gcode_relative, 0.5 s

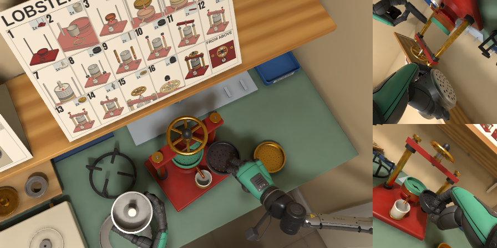R 496 -229 126, 47 3 -88, 88 5 47, 0, tips 15 40 124, 24 55 125, 5 55 125, -10 43 56, -22 42 51. L 537 64 214, 94 26 23, -27 96 0, 96, tips 16 8 124, 21 -104 125, 4 -102 125, -12 -102 122, -28 -105 101. Base. Camera 384 9 1191, 27 -18 -95, -54 -84 1

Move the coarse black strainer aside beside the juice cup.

T1 G91 G1 X-1.4 Y-13.0 Z-74.3 A0.1 B0.1 C0.1 S0.5
T2 G91 G1 X0.0 Y0.0 Z0.0 A0.0 B0.0 C0.0 S80.9
T2 M100 (thumb) -1.2 0.1 0.0
T2 M100 (ring) 0.8 1.1 0.9
